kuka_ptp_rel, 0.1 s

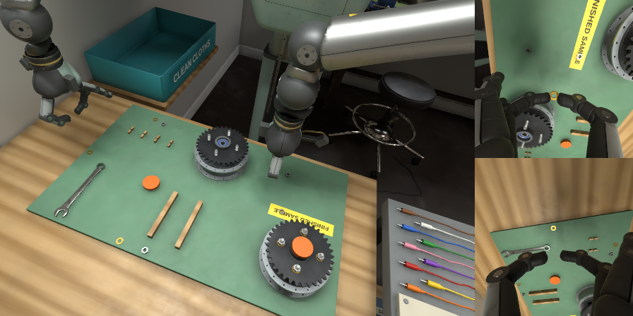R joints 112 62 -125 94 -74 9 -55, 511 -445 145, 0 0 -100, -100 8 0, 17, tips 0 -18 129, 23 103 129, 0 17 131, -23 103 129. L joints 101 19 -113 114 -68 2 10, 431 58 114, -1 0 -100, 99 12 -1, 9, tips 0 14 129, 23 -83 142, 0 -12 131, -23 -86 142. Torso joints 762. Base. Camera 869 65 626, -64 -15 -76, -34 94 10

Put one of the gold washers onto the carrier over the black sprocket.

R: GRIP(18.0)
L: PTP_REL {A1 -0.16, A2 -3.30, A3 0.77, A4 -0.77, A5 -0.04, A6 0.35, A7 -2.29}
L: GRIP(0.0)
